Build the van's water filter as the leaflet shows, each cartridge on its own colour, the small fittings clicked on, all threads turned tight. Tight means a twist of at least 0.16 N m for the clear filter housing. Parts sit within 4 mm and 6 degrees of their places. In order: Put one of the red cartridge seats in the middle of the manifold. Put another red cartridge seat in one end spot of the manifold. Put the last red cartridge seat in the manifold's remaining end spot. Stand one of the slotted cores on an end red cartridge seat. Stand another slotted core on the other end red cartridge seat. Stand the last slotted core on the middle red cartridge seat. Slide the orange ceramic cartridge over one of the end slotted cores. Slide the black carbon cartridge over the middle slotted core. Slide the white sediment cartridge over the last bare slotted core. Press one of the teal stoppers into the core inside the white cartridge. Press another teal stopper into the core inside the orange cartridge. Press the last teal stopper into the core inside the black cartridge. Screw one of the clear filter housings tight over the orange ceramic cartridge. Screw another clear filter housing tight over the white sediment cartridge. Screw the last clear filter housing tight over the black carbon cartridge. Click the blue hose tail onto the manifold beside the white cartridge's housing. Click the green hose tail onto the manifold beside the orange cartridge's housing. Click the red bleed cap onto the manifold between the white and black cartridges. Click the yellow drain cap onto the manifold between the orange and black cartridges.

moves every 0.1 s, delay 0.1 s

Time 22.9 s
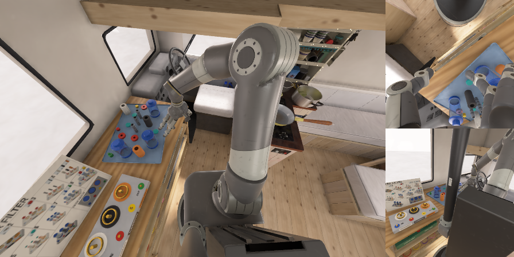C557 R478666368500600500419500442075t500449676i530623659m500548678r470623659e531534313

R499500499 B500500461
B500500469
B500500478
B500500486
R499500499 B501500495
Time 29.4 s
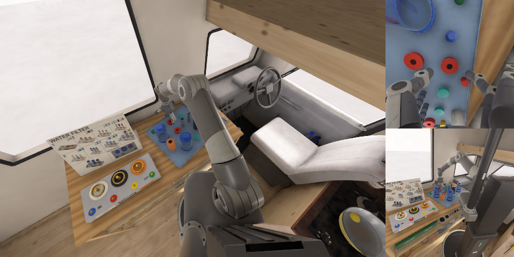C557 R451706410500600500433500574075t500449676i530623659m500548678r470623659e499580345

hold
hold
R500505499t500504500i500502498m500496500r500502498
R500512499t500505500m500495500
R500517500m500495500
R501518500t500505500m500495500
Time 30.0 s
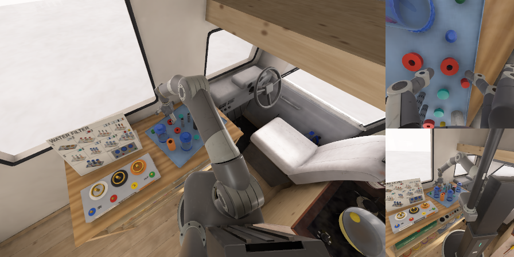C557 R451708410500600500433500574073t500451676i530623659m500546678r470623659e499582346

R501517500t500505500m500495500
R500512500t500505500m500495500
R500508499t500505500m500495500
R500503500t500505500m500495500
Rt500506500m500495500
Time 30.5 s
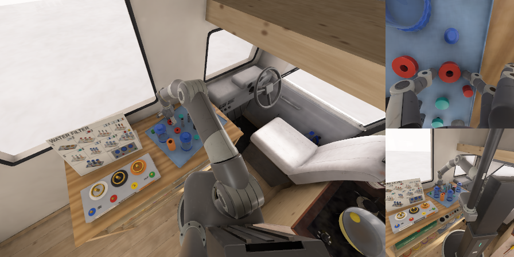C557 R451717410500600500433500574058t500458676i530622659m500539678r470622659e498587347

Rt500506500m500495500
Rt500506500m500495500
Rt500503499i500502498m500495499r500502498
R501501500t500508498i500499500m500487497r500499500
R501499500t500513496i500495504m500479494r500495504
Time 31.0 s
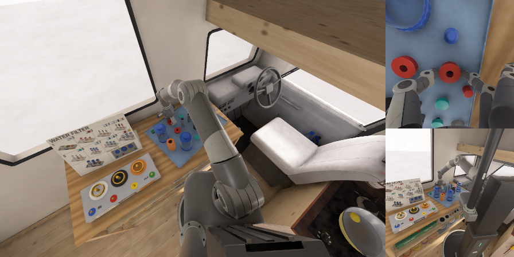C557 R451717410500600500433500574050t500462677i530622660m500535678r470622660e498587347

R500491500t500514496i500493506m500478493r500493506
R500482500t500515496i500494505m500478493r500494505
R500476500i500495503m500478494r500495503
R500477499i500496503r500496503
R500486500i500498501r500498501
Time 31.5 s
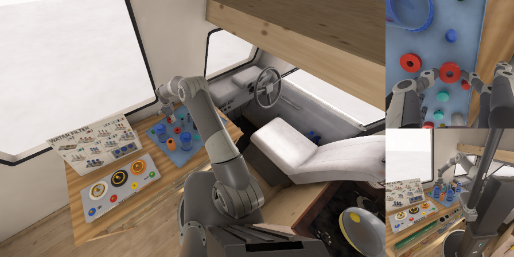C557 R451709410500600500433500574047t500464676i530609670m500533678r470609670e499583346

R500495500
hold
Ri500497502r500497502
R500498500i500494503r500494503
R500489500
